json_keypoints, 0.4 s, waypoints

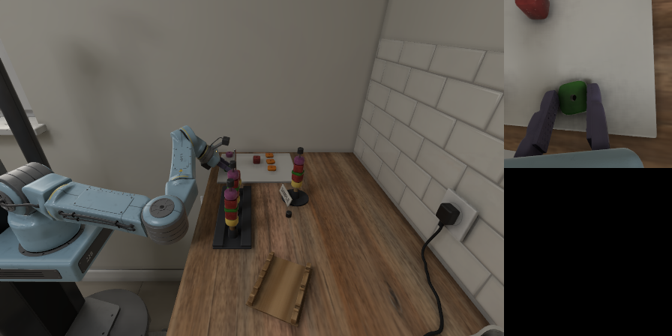R 578 259 26, 72 16 -67, 22 -98 1, 33. Camera 668 -561 503, 0 87 -50, 100 0 1
{"arm": {"points": [490.7, 240.2, 106.6, 571.9, 284.9, 25.9, 583.4, 233.4, 26.2]}}

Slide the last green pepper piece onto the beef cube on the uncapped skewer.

{"arm": {"points": [490.6, 240.7, 115.8, 573.1, 281.9, 35.5, 582.8, 235.7, 35.6]}}
